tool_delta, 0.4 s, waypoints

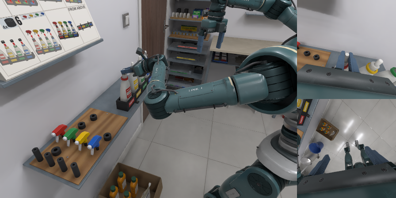R 283 256 799, 0 100 0, 87 0 49, 110. L -124 394 836, -88 36 32, 35 2 94, 12. Base. Camera 611, 0 56 83, 100 -1 0

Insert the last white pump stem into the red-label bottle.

R500500500 L498500501500500500522 B500500500
